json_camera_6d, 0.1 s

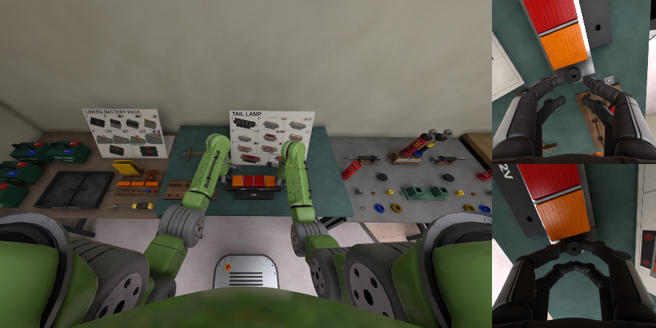R 181 87 862, 0 54 84, 26 -81 52, 16, tips 18 -16 144, 18 16 145, -18 4 142, -18 -5 142. L -107 64 851, -1 54 84, -35 79 -51, 27, tips 18 21 147, 18 -21 147, -18 -21 146, -18 21 146. Base. Head 0 57. Camera 822, 0 -54 -84
{"right": {"position": [0.181, 0.087, 0.862], "rotation": [-0.965, -0.222, 0.141, 0.264, -0.813, 0.520], "gripper": 0.016, "thumb": [0.018, -0.016, 0.144], "index": [0.018, 0.016, 0.145], "middle": [-0.018, 0.004, 0.142], "ring": [-0.018, -0.005, 0.142]}, "left": {"position": [-0.107, 0.064, 0.851], "rotation": [0.938, 0.293, -0.184, -0.346, 0.786, -0.513], "gripper": 0.027, "thumb": [0.018, 0.021, 0.147], "index": [0.018, -0.021, 0.147], "middle": [-0.018, -0.021, 0.146], "ring": [-0.018, 0.021, 0.146]}, "base": [0.000, 0.000, 0.000], "head": [-0.001, 0.993]}

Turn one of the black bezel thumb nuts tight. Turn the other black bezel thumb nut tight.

{"right": {"position": [0.184, 0.088, 0.862], "rotation": [-0.950, -0.263, 0.169, 0.313, -0.799, 0.513], "gripper": 0.001, "thumb": [0.019, 0.023, 0.117], "index": [0.018, -0.039, 0.097], "middle": [-0.018, -0.039, 0.100], "ring": [-0.018, 0.038, 0.101]}, "left": {"position": [-0.106, 0.065, 0.851], "rotation": [0.938, 0.293, -0.183, -0.346, 0.786, -0.513], "gripper": 0.027, "thumb": [0.018, 0.021, 0.147], "index": [0.018, -0.020, 0.147], "middle": [-0.018, -0.021, 0.146], "ring": [-0.018, 0.021, 0.146]}, "base": [0.000, 0.000, 0.000], "head": [0.000, 0.991]}
